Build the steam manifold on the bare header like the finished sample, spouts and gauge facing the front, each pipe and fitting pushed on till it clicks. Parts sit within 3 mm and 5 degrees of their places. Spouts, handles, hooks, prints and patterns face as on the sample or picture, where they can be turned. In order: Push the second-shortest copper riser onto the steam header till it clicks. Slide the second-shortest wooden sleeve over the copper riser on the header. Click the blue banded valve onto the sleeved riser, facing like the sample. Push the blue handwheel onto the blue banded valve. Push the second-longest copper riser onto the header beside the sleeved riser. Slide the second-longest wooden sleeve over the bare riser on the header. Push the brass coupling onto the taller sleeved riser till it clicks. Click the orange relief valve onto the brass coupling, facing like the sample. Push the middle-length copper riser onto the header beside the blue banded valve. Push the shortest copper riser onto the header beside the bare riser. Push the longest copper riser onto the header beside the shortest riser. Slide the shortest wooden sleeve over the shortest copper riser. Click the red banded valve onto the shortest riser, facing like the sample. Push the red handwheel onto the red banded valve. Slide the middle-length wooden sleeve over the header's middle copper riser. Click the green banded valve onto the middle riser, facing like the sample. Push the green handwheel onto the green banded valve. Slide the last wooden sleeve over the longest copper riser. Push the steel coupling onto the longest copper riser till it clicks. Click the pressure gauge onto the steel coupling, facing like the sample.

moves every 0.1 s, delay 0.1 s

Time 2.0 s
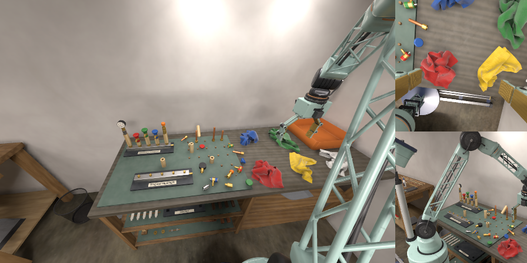C537 R641623401500600500599500513176e593466322 E493536

hold
B500501504
B500503513
B500506527
B500508541
B500511553
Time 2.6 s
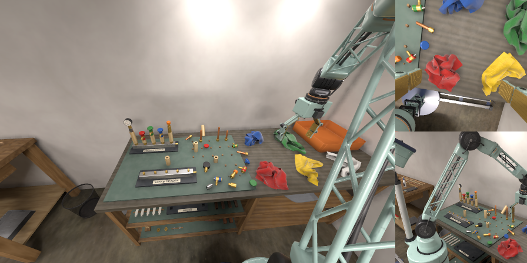C537 R641623402500600500599500513176e595466321 E493536

B501513562
B502515569
B503516575
B503517578
B504516578
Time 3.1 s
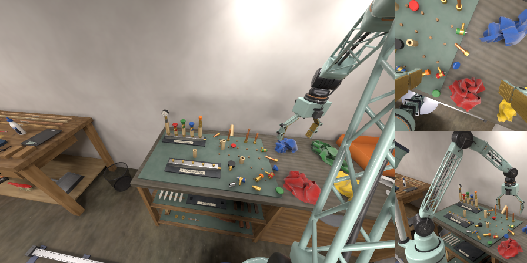C537 R641623402500600499599500513176e597466321 E493536

B506515575
B506514570
B505512562
B505510552
B504507540
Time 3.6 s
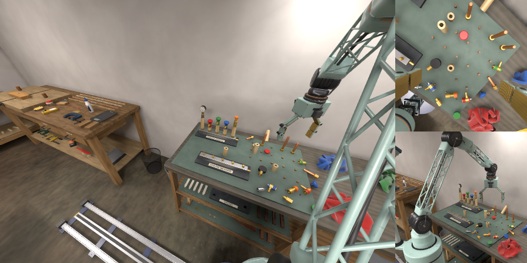C537 R641623402501600499599499513176e595466321 E493536

B503505527
B502502514
hold
hold
hold
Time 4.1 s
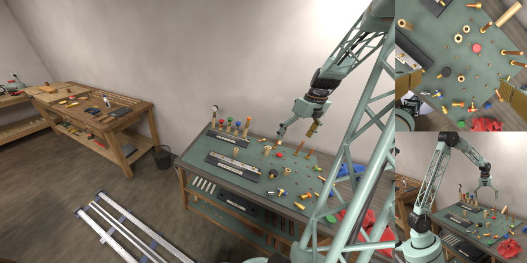C537 R641623401501600499599499513176e593466322 E493536

hold
hold
hold
E488502
E461505
E427510
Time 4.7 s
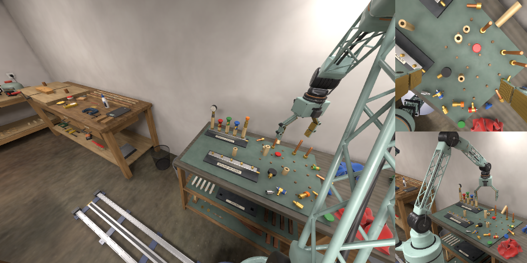C537 R637623404500600500599500515176e591466324 E492537

E397513
E383515
E389514
E414511
hold
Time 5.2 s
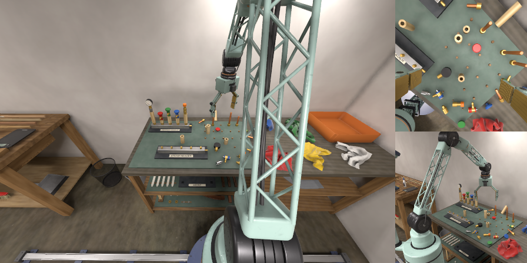C541 R531622451500600500579500562176e532464358 E462540

hold
hold
hold
hold
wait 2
R504503501
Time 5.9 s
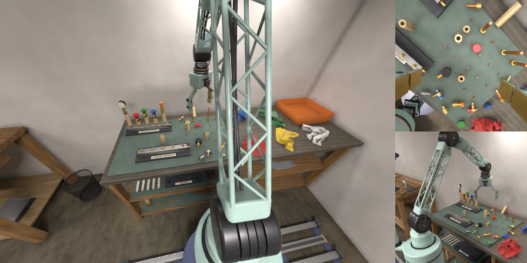C542 R503622453500600500570500571176e515464361 E455541

R508507502
R514512504499499498500
R519516506498497496472
R525520508497494494500
R528523509496492491460
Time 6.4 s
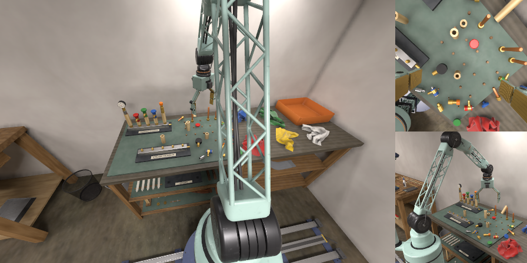C542 R510627455503600498568499573176e516467365 E455541

R530524510495491488460
R531526511495489486460
R534526510494488484460
R534525511494488484460
R533526511494488484460
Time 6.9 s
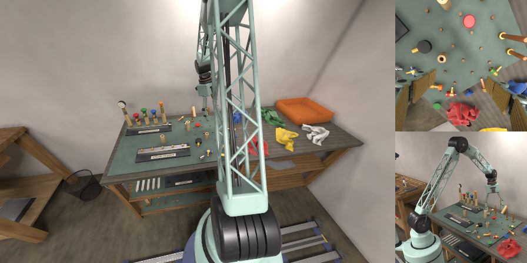C542 R527640461525596490552495585116e515478380 E455541

R533526511495488484460
R533526511495487484460
R533526511495487484460
R533527511495488484464
R532526510495488484500
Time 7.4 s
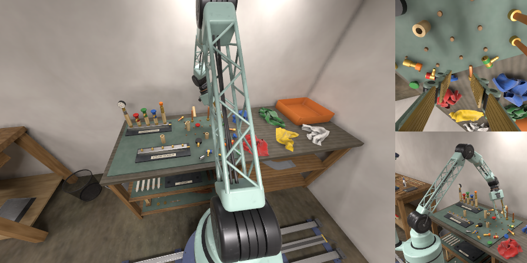C542 R544654466550586487532496595044e512493395 E455541

R529524509495488485500
R526522508496489487500
R523521507497491489500
R520521505498493492500
R517519504499495494500
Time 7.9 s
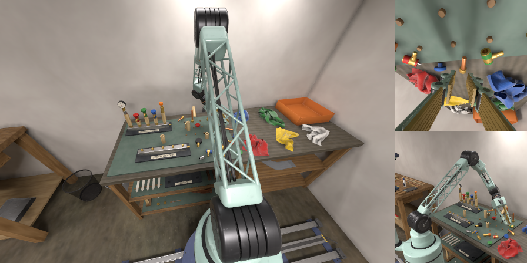C542 R559666470568572490514500599029e510509408 E455541

R514516502500497496500
R509513501
R505508500
R502503500
R501501500
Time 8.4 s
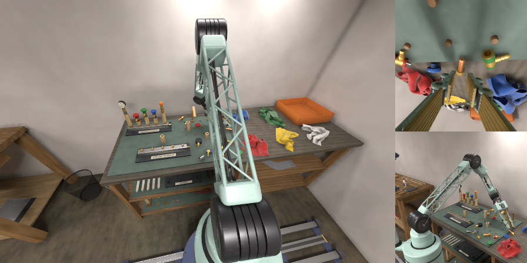C542 R564673471572569492511500599029e511516413 E455541

hold
hold
R502503499
R504508499
R507514498
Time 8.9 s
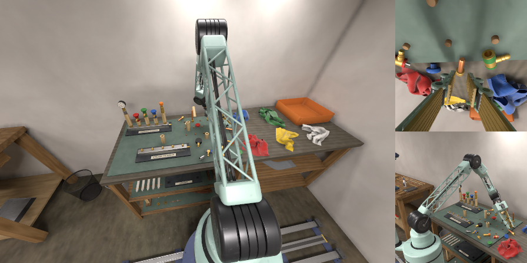C542 R565674471572569492511500599029e511516413 E455541

R509518498
R510519498500499500500
R508516499
R506511499
R504507499500500500500
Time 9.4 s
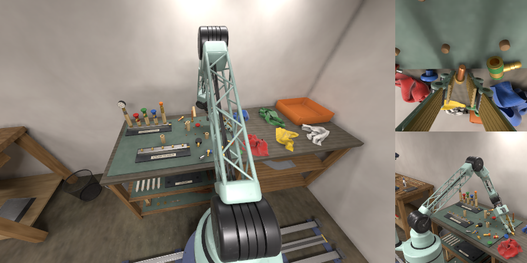C542 R569682470572569493510500599029e513522416 E455541

R502504500
hold
hold
R500501500500500500490
R500501500500500500490
R500501500500500500490
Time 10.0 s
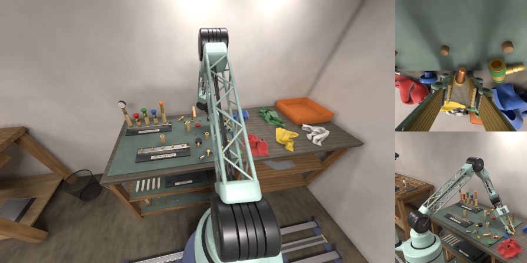C542 R570684470572569492510500599026e514523417 E455541

R500500500500500500480
hold
hold
hold
hold
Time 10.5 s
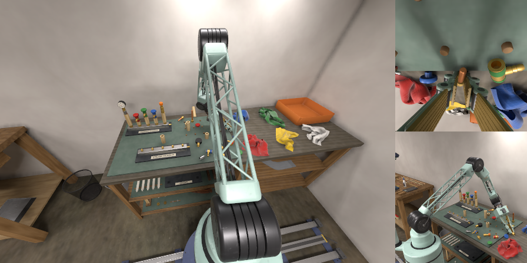C542 R570684470572569492511500599013e514524417 E455541

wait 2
R501496500
R500491500
R498482499500500501500
R493475497
R484471491498500503500
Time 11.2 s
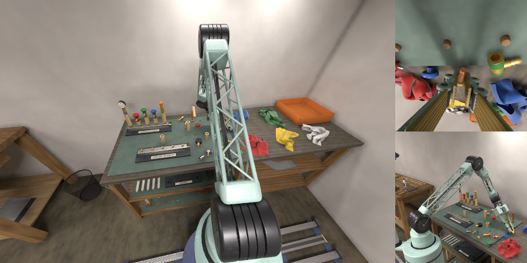C542 R569679470572569493510500599013e514520415 E455541

R474471486497499506500
R465475481496499510500
R460478478495498514500
R459482477493498517500
R459484477493498519500
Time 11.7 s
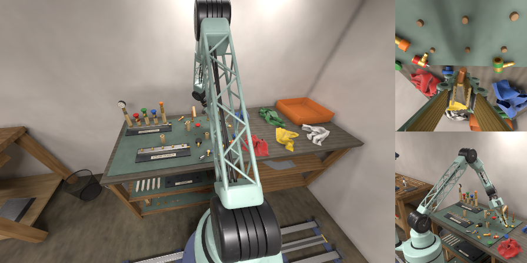C542 R553665461561579492505506600013e510503403 E455541

R459487479493497520500
R458488478493497520500
R458488478494497520500
R458489478495497520500
R458489477495496520500
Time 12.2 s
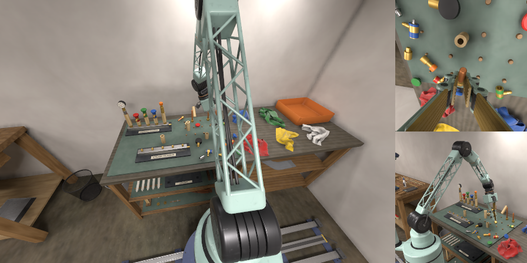C542 R532658449535593487495516599013e511487390 E455541

R457490478495496521500
R457490477495496521500
R457491478495496521500
R458490477496496521500
R458491477496496521500
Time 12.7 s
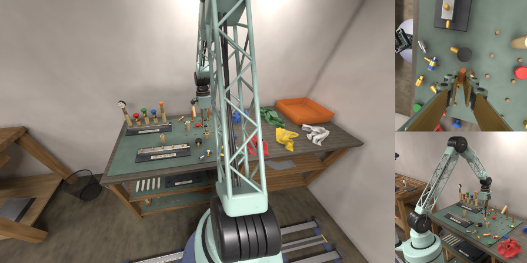C542 R509653437505598483481518596013e514478380 E455541

R458491477497496521500
R457492478497496521500
R457492477498496521500
R457492477498496521500
R459493478499496521500
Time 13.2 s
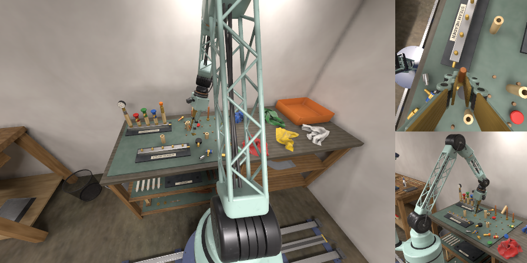C542 R487649425475595479468512594013e516473374 E455541

R461494480499496520500
R463495480499497517500
R464497481499498514500
R467499483499498510500
R471501485499499508500
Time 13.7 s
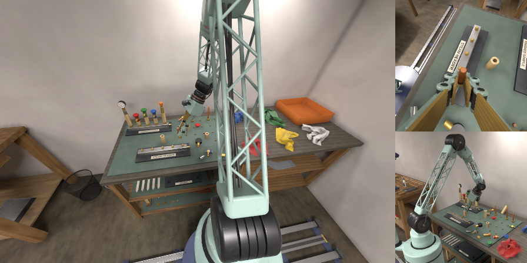C542 R468646414452585477460502592013e515473374 E455541

R476504487
R482507490500500503500
R489508494
R495508497
R499504499500500501500
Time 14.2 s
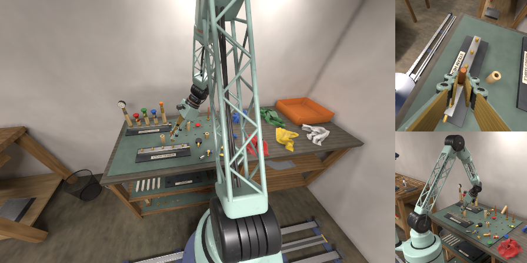C542 R458649409448582476459500591013e511475376 E455541

R500502500
hold
hold
R499506500
R498512499
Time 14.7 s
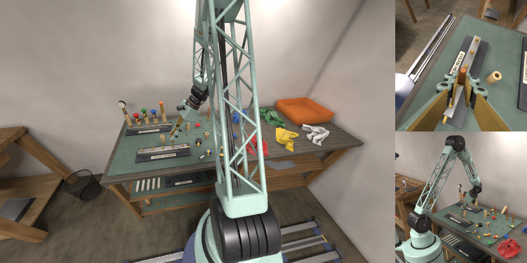C542 R458650409447581476459500591013e511475377 E455541

R497517498500500501500
R498516498
R498515499
R499513499
R500510499
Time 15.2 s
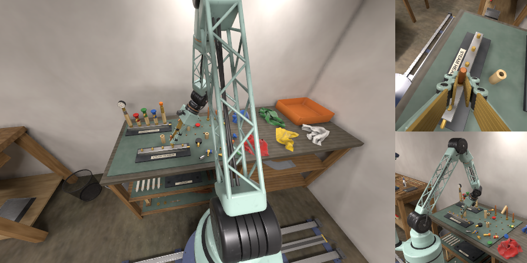C542 R457658408446581476459500591013e509481383 E455541

R500509500
R500509500
R500510500
R500511499
R499511500501500498500
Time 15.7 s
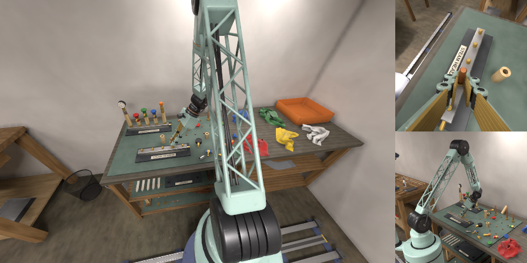C542 R457663408446581476459500591013e509484387 E455541

R499513500501500497500
R499515500501500497500
R499516500
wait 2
R498518499501500497500
R498520500
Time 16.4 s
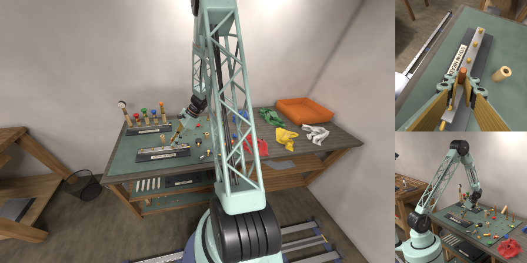C541 R457664409446581476459500591013e508485388 E455541

hold
hold
R499510500501500498500
R500501500500500500500
R500499500
R500498500
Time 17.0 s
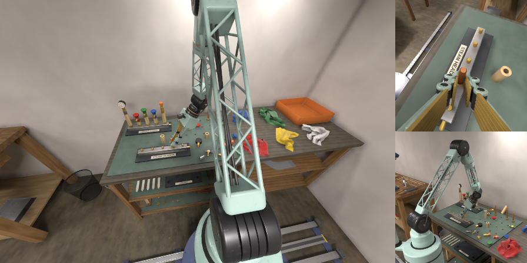C542 R457663408446581476459500591013e509485387 E455541

hold
hold
R500498500500500501510
hold
hold
hold
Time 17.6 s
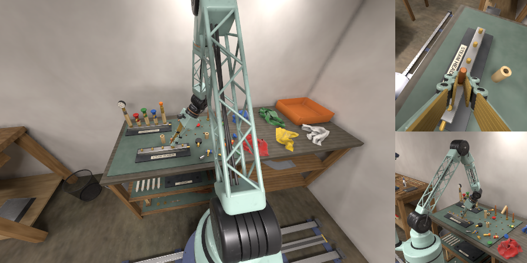C542 R457663408446581476459500591014e508485387 E455541

R500500500500500500500
R500501500
R501498500
R503494501
R505487502
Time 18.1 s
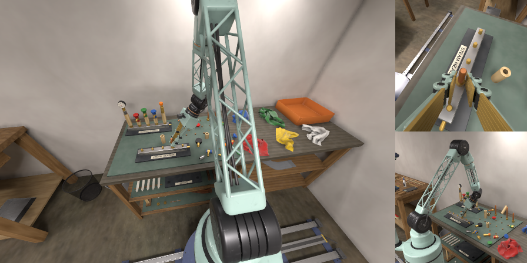C542 R457663408446581476459500591023e509484386 E455541

R508479504
R511472505
R514467506500500500500
R517468509502501499500
R522474512503502497500
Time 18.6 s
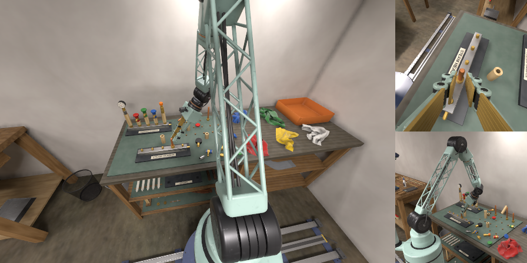C542 R462651410446581477459499591023e513476378 E455541

R528484516503503493500
R533494520503503488500
R538502523503503485500
R542509526504504482500
R545515528504505481519
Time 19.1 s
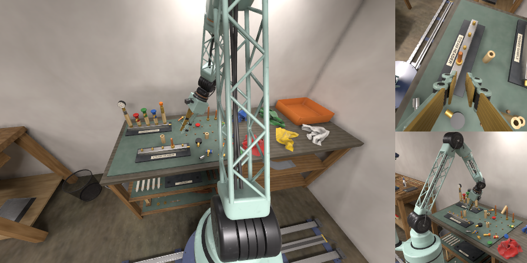C542 R477643419457589484464499593023e519469369 E455541

R544517528505506481500
R543519528505506482522
R541519526506506483500
R538519524506505485500
R534518521506505487500
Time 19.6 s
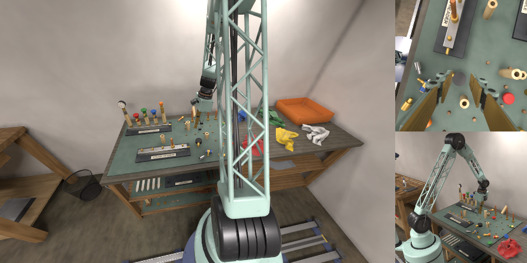C542 R500652433483598494474502596045e519471372 E455541

R530519519505505489500
R525520516504504491500
R520519513502503494500
R514519509501502496500
R509516505500501497500
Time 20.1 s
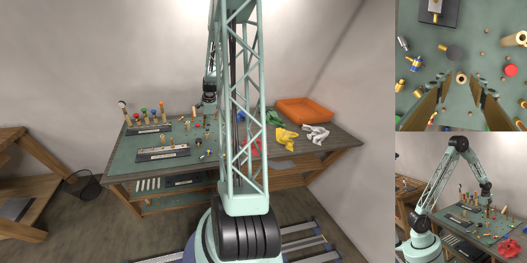C542 R515661443497600500481499598045e521477379 E455541

R504512502
R501507501
R500503500
hold
hold
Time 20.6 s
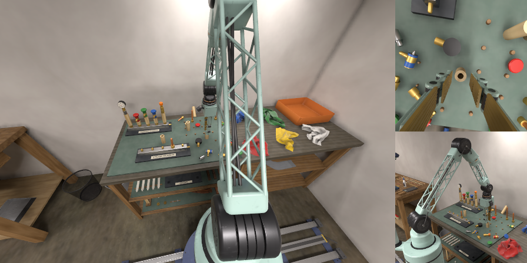C542 R517666444499600500482500598045e521480384 E455541

hold
R500503499500501500500
R500508499
R500515500
R500520500500500499500
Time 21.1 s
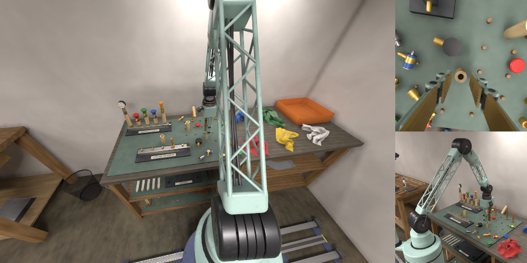C542 R517668444500600500483500599045e520481384 E455541

R501521500
R500518499
R500513499
R500508500
R500503500
